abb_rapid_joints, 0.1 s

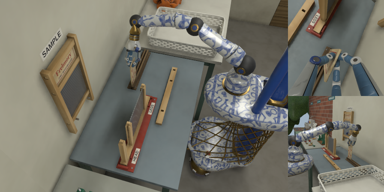R joints 17 61 34 44 1 79 1, 684 71 197, 0 50 -87, 100 0 -1, 2, tips 0 -10 147, 6 6 146, -6 6 146. Torso joints 574. Base. Camera 302 1061 1291, 18 -57 -80, -96 -28 -1
MoveAbsJ [17.1,60.5,34.1,44.4,0.5,79.4,1.3], vmax, fine, tool0;
g_MoveTo 2.4;
Set_thumb [0.0,-9.8,147.4];
Set_index [6.5,6.1,146.1];
Set_middle [-6.5,6.0,146.4];
Set_torso [573.7];
Set_base [0.0,0.0,0.0];

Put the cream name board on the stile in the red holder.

MoveAbsJ [16.9,60.3,34.1,43.8,0.6,80.1,1.6], vmax, fine, tool0;
g_MoveTo 7.9;
Set_thumb [0.0,13.6,131.9];
Set_index [-1.2,-11.0,137.5];
Set_middle [1.5,-11.1,137.6];
